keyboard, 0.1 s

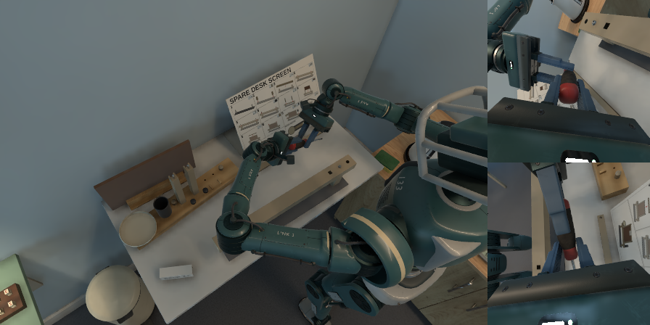R 214 1015 691, -40 78 -48, -63 15 76, 29. L 183 998 668, 71 50 50, -31 86 -42, 28. Base. Camera 1220, 0 86 51, 100 0 0

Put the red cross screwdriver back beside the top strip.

R> x28 L> x28
